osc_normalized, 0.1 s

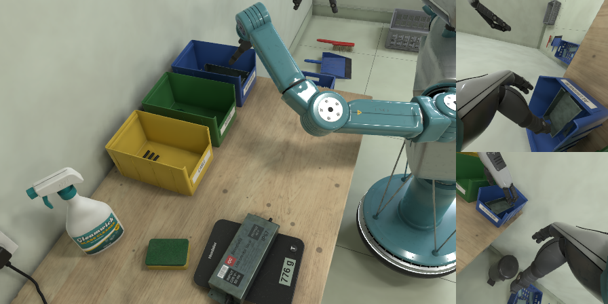R 521 -44 1120, 0 0 -100, 100 0 0, 96, tips 15 -12 123, 21 106 124, 4 106 125. L 699 153 1065, 55 0 -83, 0 100 0, 83, tips 15 2 125, 20 -97 126, 4 -96 125. Camera 303 1004 1697, 33 -57 -76, -92 -39 -10

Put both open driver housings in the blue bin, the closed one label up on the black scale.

[0.000, 0.000, 0.000, 0.000, 0.000, 0.000, -1.00, 0.000, 0.000, 0.000, 0.000, 0.000, 0.000, 0.000, 0.000, 0.000, -0.004, 0.000, -0.001, 0.000, 0.000, 0.000, -0.73, 0.000, 0.000, 0.000, 0.000, 0.000, 0.000, 0.000, 0.000, 0.000]
